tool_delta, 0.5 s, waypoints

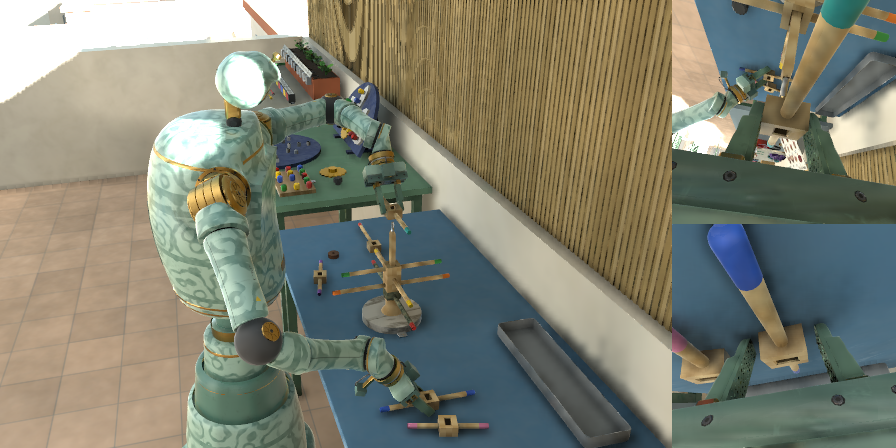R 175 1043 1185, 61 78 15, -24 0 97, 60. L 129 724 1575, 15 77 -62, 97 0 24, 39. Base. Camera 1058, -1 44 90, 100 3 0

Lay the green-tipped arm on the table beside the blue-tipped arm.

R494523437500500500501 L621544507500500500490
